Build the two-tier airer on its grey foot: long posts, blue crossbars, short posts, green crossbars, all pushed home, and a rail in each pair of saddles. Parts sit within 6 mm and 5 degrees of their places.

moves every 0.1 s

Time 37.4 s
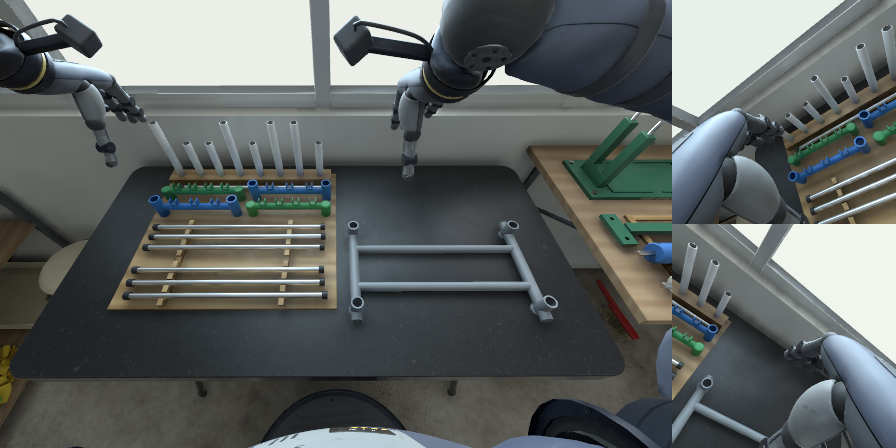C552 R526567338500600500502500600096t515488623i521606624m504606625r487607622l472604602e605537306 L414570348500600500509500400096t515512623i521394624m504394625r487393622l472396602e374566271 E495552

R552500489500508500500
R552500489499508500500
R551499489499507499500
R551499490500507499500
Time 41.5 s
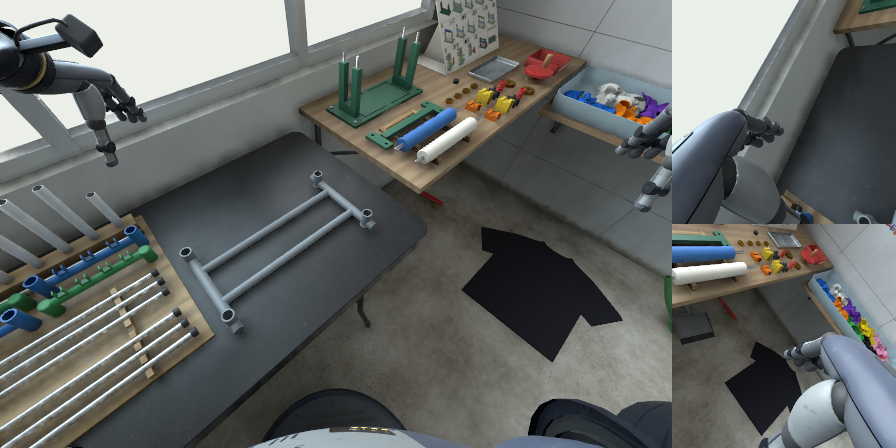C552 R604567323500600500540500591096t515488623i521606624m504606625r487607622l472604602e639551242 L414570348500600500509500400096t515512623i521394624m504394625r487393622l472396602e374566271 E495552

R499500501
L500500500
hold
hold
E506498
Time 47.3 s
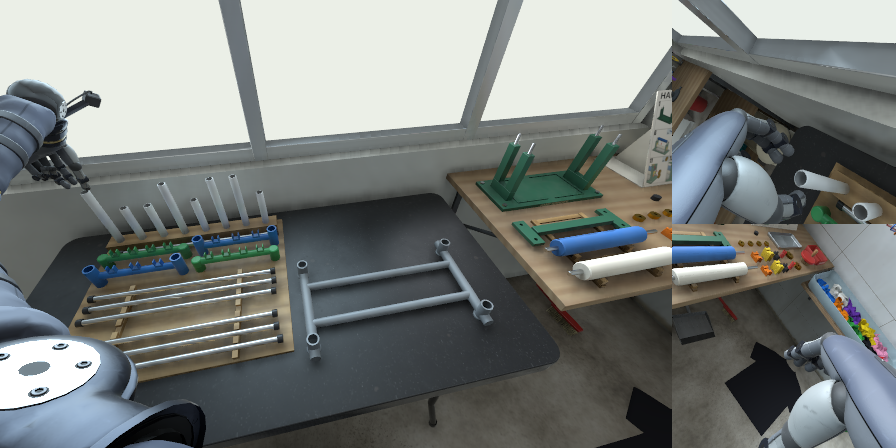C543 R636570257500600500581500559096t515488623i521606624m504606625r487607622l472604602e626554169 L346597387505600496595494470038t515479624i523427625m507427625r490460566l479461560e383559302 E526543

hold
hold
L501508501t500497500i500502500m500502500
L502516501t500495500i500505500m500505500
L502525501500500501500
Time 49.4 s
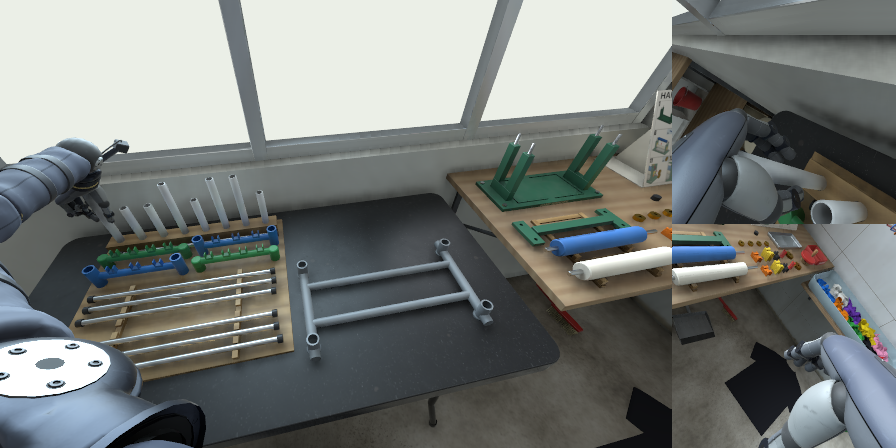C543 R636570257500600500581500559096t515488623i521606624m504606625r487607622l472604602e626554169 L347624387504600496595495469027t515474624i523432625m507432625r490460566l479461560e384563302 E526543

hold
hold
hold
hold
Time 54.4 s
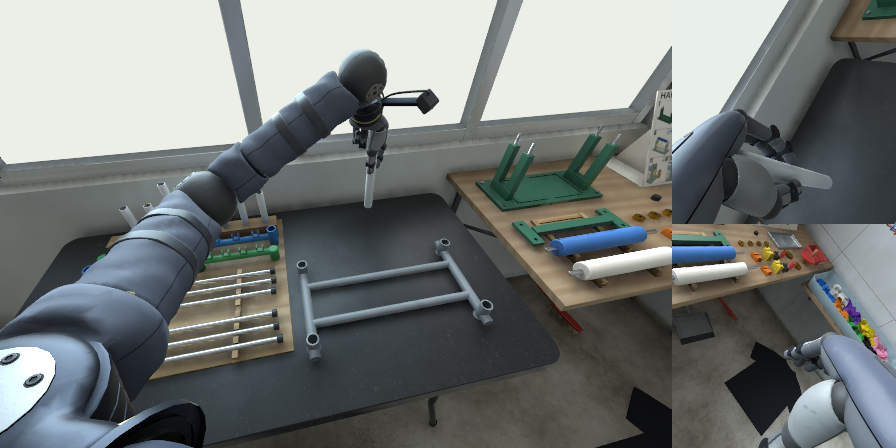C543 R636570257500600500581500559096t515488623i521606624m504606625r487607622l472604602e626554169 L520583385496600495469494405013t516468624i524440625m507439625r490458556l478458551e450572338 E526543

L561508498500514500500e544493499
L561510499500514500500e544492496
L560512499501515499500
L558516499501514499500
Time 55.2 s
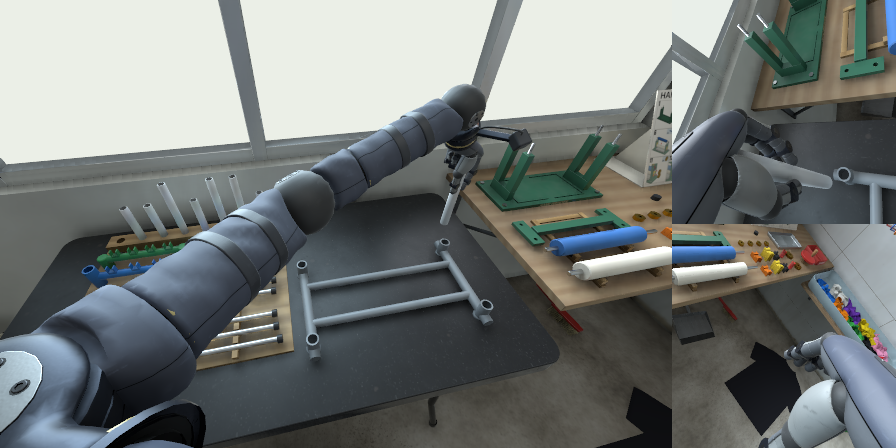C543 R636570257500600500581500559096t515488623i521606624m504606625r487607622l472604602e626554169 L572598384494600497431494428013t516468624i524440625m507439625r490458556l478458551e490567330 E526543

L515528501501507499500
L506526501500505499500e503504498
L501520501e498503501
L499511502
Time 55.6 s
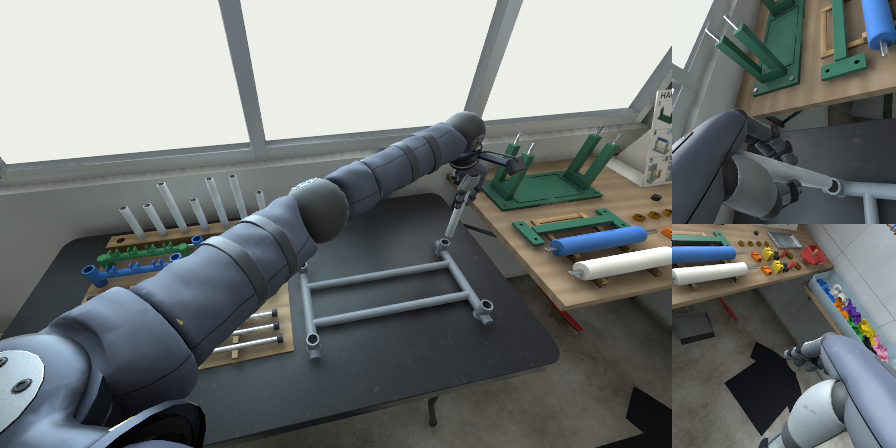C543 R636570257500600500581500559096t515488623i521606624m504606625r487607622l472604602e626554169 L577609385495600498425495434013t516468624i524440625m507439625r490458556l478458551e493568328 E526543

L500505500
hold
hold
hold
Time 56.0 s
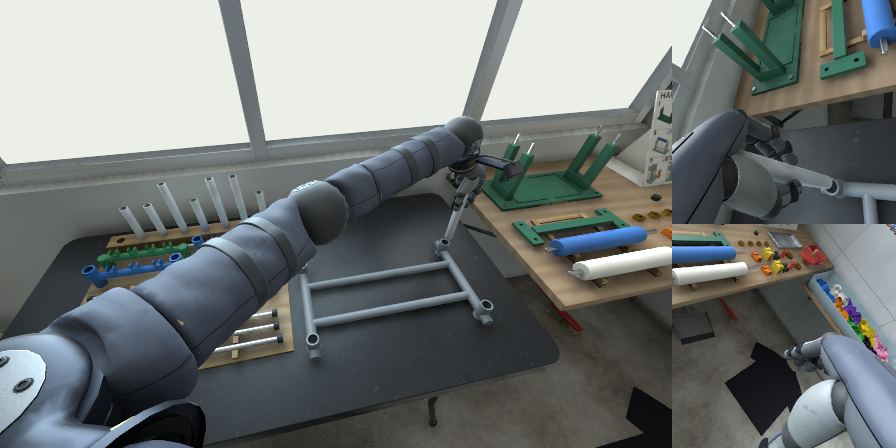C543 R636570257500600500581500559096t515488623i521606624m504606625r487607622l472604602e626554169 L577610385495600498426495433013t516468624i524440625m507439625r490458556l478458551e493569328 E526543

L499504499500500501500
L498508499500500502500
L499508499e499498501
L500506500e499497501
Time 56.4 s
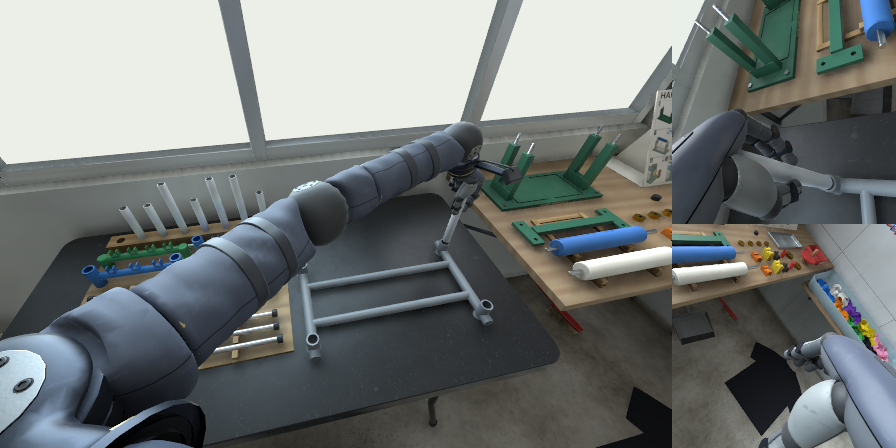C543 R636570257500600500581500559096t515488623i521606624m504606625r487607622l472604602e626554169 L576613384493600498426494433013t516468624i524440625m507439625r490458556l478458551e493569328 E526543

L499506500
L499507499
L500508500
L500508501
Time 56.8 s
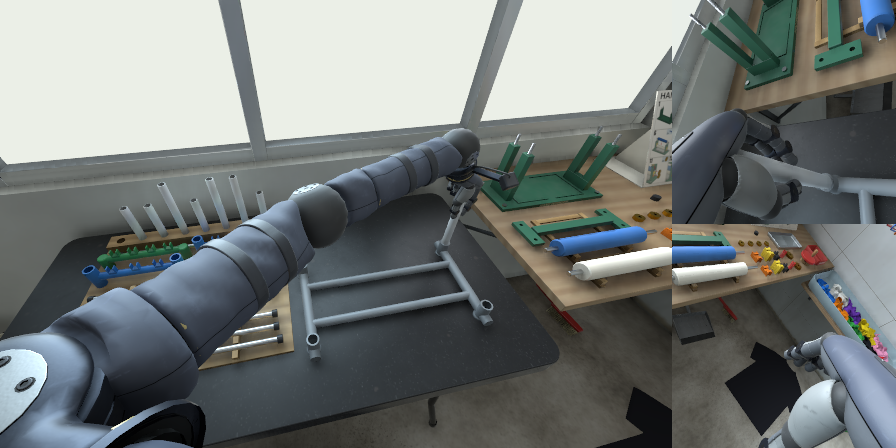C543 R636570257500600500581500559096t515488623i521606624m504606625r487607622l472604602e626554169 L576616384493600498426494433013t516468624i524440625m507439625r490458556l478458551e493570328 E526543

L500506500
hold
hold
hold
L500501500
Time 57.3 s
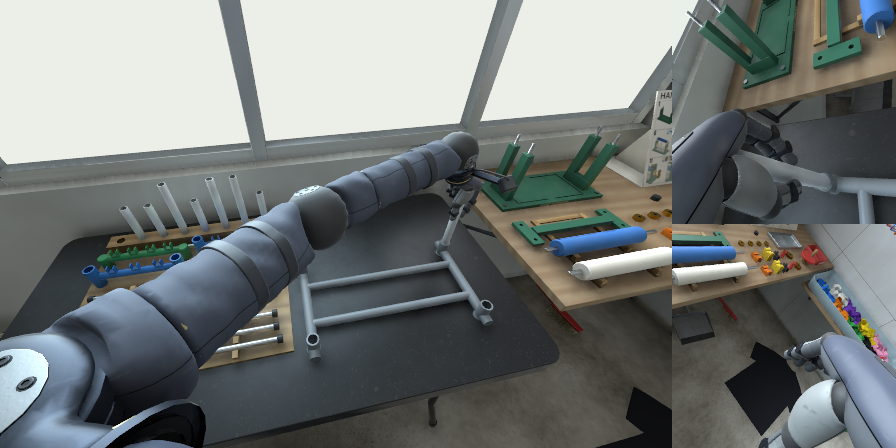C543 R636570257500600500581500559096t515488623i521606624m504606625r487607622l472604602e626554169 L576618384493600498426494433013t516468624i524440625m507439625r490458556l478458551e493571328 E526543

L500504500
L500506500
L500506500
L500506500
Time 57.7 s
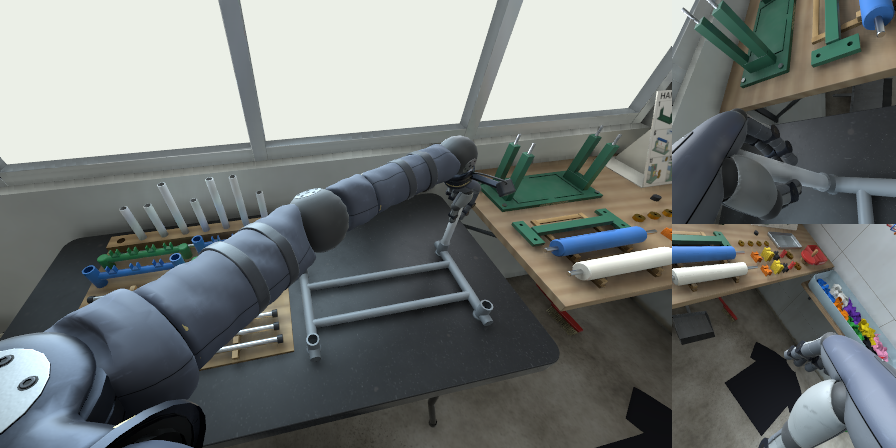C543 R636570257500600500581500559096t515488623i521606624m504606625r487607622l472604602e626554169 L576620384493600498426494433013t516468624i524440624m507439625r490458556l478458551e493572327 E526543

L499508500
L499510500
L499513501
L499516501
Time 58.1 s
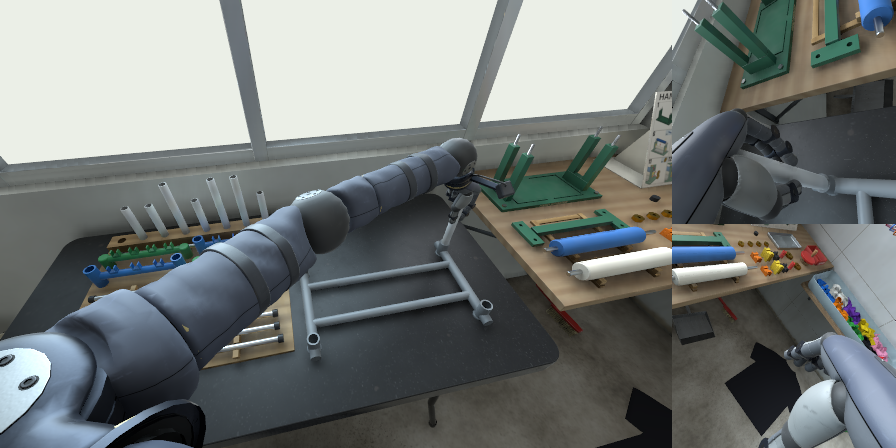C542 R636570257500600500581500559096t515488623i521606624m504606625r487607622l472604602e626554169 L577620385494600499425495434013t515468624i524441624m507440624r490458556l478458551e494572328 E526543

L499518501
L498521501
L498523501
L498524501498500501500
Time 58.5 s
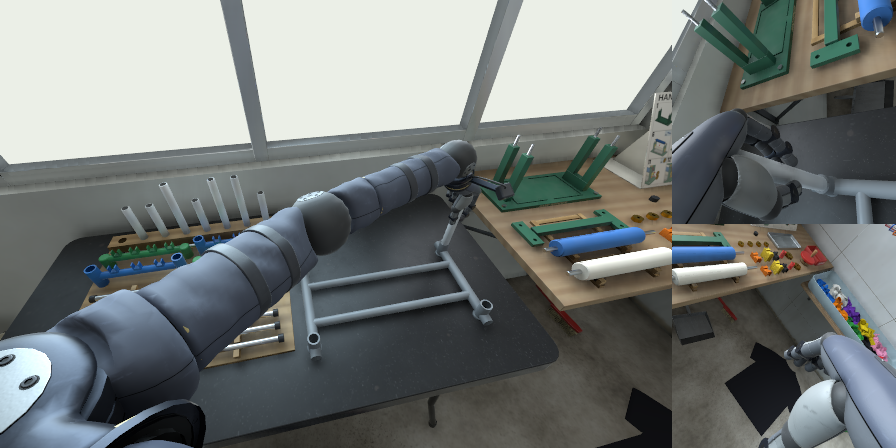C542 R636570257500600500581500559096t515488623i521606624m504606625r487607622l472604602e627555170 L578621385495600499425495434013t515469624i524442624m507440624r490458556l478458551e495573328 E526543

hold
hold
hold
L497517502t500495499m500501500
L497509502t500499500i500499500m500501500e496500503
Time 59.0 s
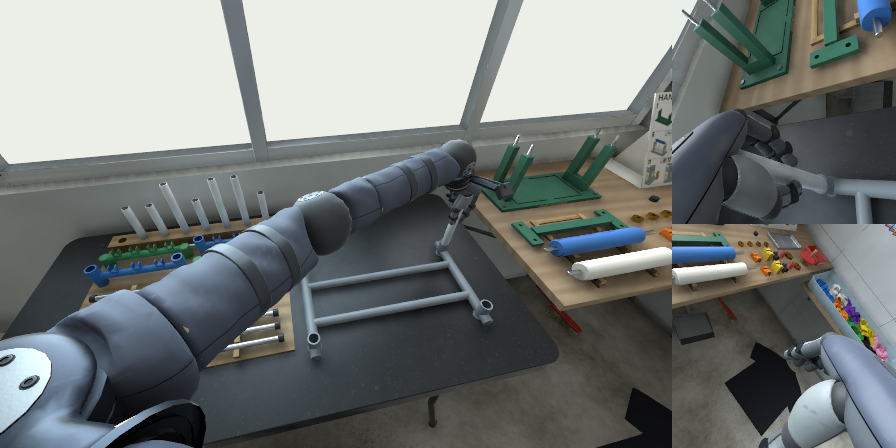C542 R636570257500600500581500559096t515488623i521606624m504606625r487607622l472604602e627555170 L577621385494600499425495434013t515469624i524442624m507440624r490458556l478458551e495573328 E526543

L498500501t500502500i500498500m500499500e495495505
L498488501t500503500i500497500m500497500
L499471500t500504500i500496500m500496500
L499455499t500508500i500491501m500492500r500501502l500501501
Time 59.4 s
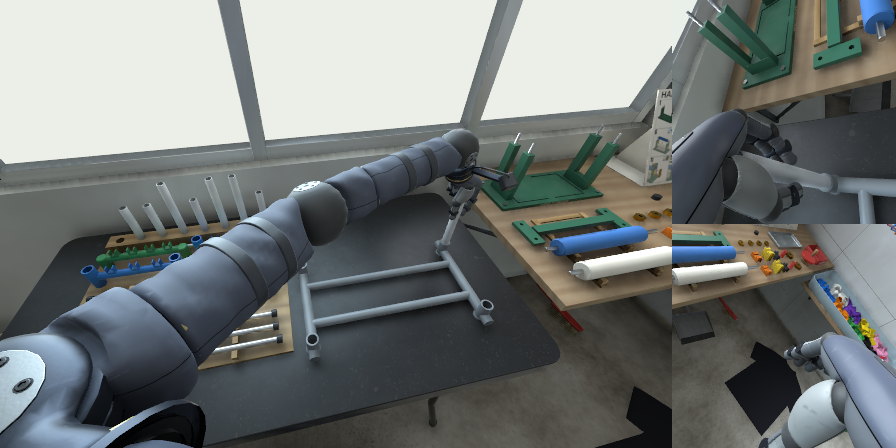C543 R636570257500600500581501559096t515488623i521606624m504606625r487607622l472604602e626554168 L576614384493600497426493434019t515472624i524438624m507437624r490458556l478458551e493568328 E526543

L495447499500499500500t500508500i500490501m500491501r500503503l501502505
L488445501i500492501r500502506l500501503
L471452503500498500500i500495500m500496500l501502505
L455463503500498500500m500498500r500500503l500501504e454491521
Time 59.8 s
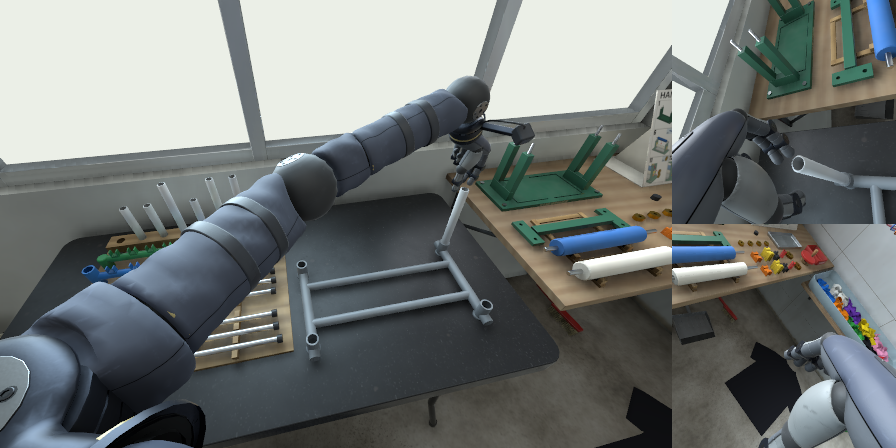C543 R636570257499600500581501559096t515488623i521606624m504606625r487607622l472604602e626554169 L570592385494600498427494432036t515479624i524428625m507428625r490460561l478460555e486560333 E526543

L443475504499498500500r500500502e446502519
L438483504499498500500r500500502e444507515
L437490505499498500500r500500502l501500501
L438494505499498500500r500500502l501500501
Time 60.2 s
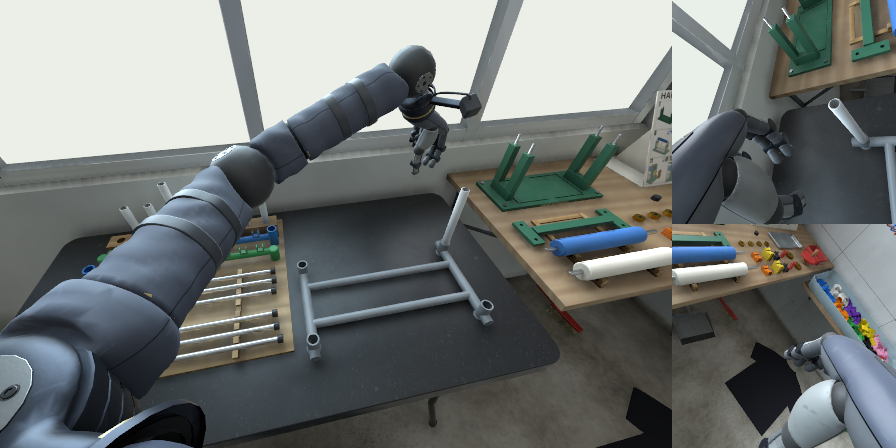C543 R636570257500600500581500559096t515488623i521606624m504606625r487607622l472604602e626554169 L545583386494600498429494430038t515480624i524427625m507427625r490460564l478461558e462562339 E526543

L437497504499497500500r500500502
L436499504
L436499505499498500500
L437498505499497500500e449501491
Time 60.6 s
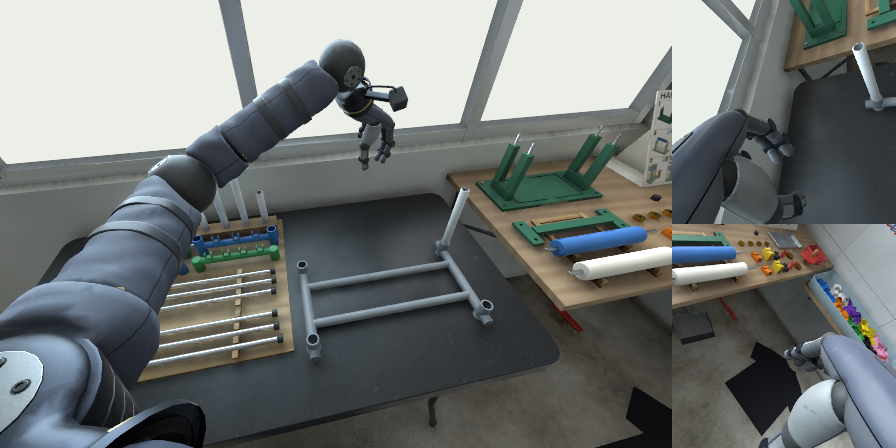C543 R636570257500600500581500559096t515488623i521606624m504606625r487607622l472604602e626554169 L517582388495600497432494427038t515480624i524427625m507427625r490460566l479461559e438565338 E526543

L437498504e450498488
L437498504500498501500
L438499504500497500500
L438498505
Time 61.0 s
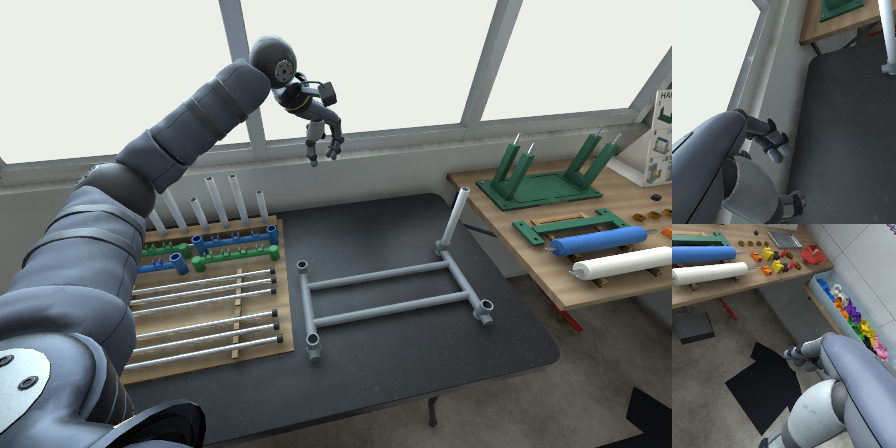C543 R636570257500600500581500559096t515488623i521606624m504606625r487607622l472604602e626554169 L493581389495600497434494425038t515480624i524427625m507427625r490460566l479461559e417565331 E526543

L437498505499498500500
L437498504500497501500
L438498504500497500500
L438498504500498500500
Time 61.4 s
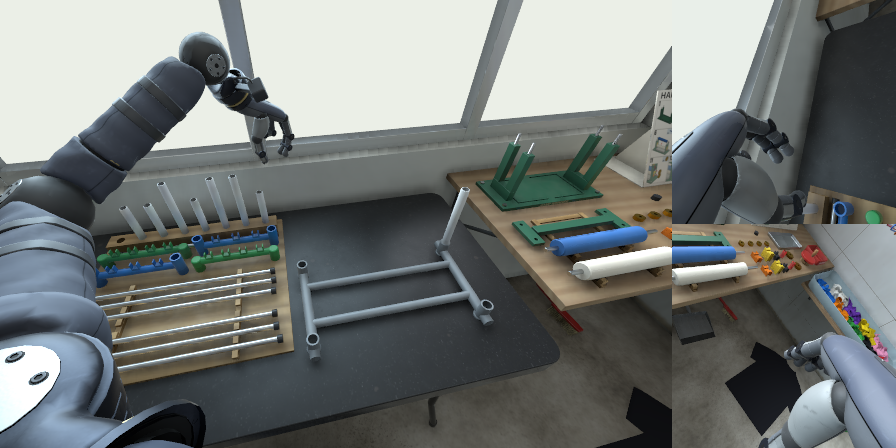C543 R636570257500600500581500559096t515488623i521606624m504606625r487607622l472604602e626554169 L465580391495600497437494423038t515480624i524427625m507427625r490460566l479461559e401563321 E526543

L437498505500498500500
L438498505499498500500
L438498504499498500500
L438500504500497500500
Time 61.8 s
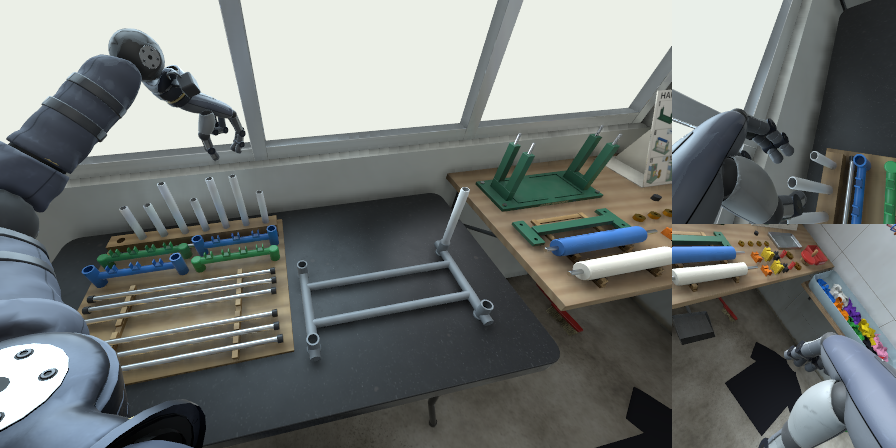C543 R636570257500600500581500559096t515488623i521606624m504606625r487607622l472604602e626554169 L434579393496600496440494421038t515480624i524427625m507427625r490460566l479461559e390560311 E526543

L437501505
L438504504500498501500
L440509504500497501500
L444514504500497500500
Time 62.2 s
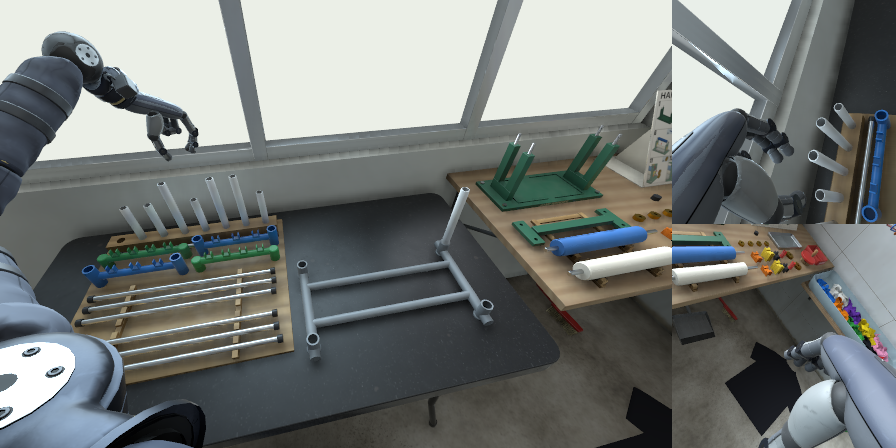C543 R636570257500600500581500559096t515488623i521606624m504606625r487607622l472604602e626554169 L407581395496600496443494418038t515480624i524427625m507427625r490460566l479461559e385558305 E526543

L452520503500498500500
L463526503
L477528502500499500500
L489527501500498500500
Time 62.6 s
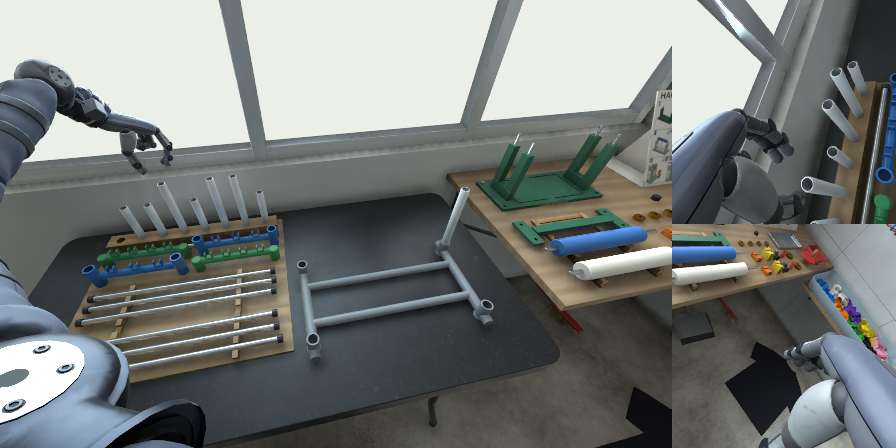C543 R636570257500600500581500559096t515488623i521606624m504606625r487607622l472604602e626554169 L391591396497600496444495417038t515480624i524427625m507427625r490460566l479461559e384558303 E526543

L496522500
L500516500
L501508500
hold
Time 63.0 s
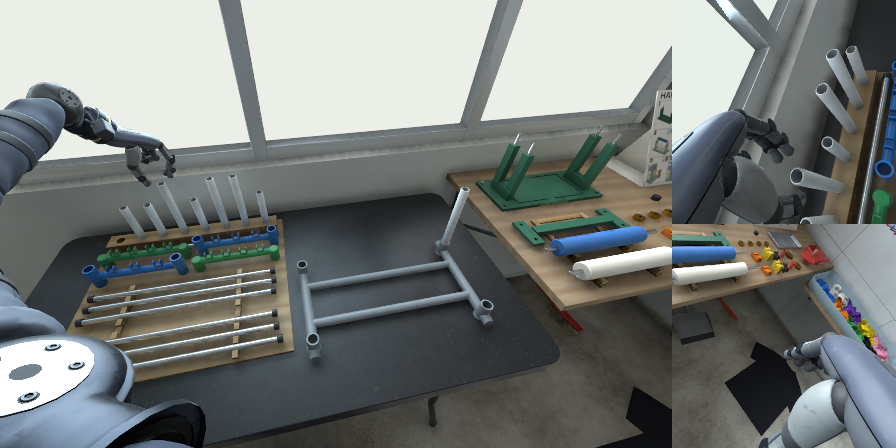C543 R636570257500600500581500559096t515488623i521606624m504606625r487607622l472604602e626554169 L390598396496600496445495416038t515480624i524427625m507427625r490460566l479461559e383558302 E526543

hold
L501505500501500501500t500496500i500503500m500504500
L501512500i500504500
L501522499t500496500m500504500
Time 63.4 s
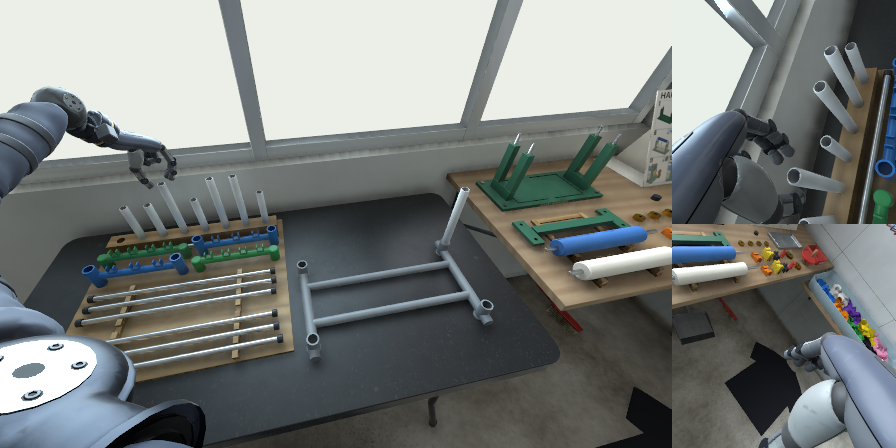C543 R636570257500600500581500559096t515488623i521606624m504606625r487607622l472604602e626554169 L390600396495600497446495416034t515478624i524428625m507429625r490460566l479461559e382558301 E526543

L500530500i500500501m500501500
L500535500t500494499i500502500m500502499r500499498l500500499
L500535500t499500500i500501500m499500500r500499500l500500501
L500531500t500496499i500503499m500503499r500500499l500500499
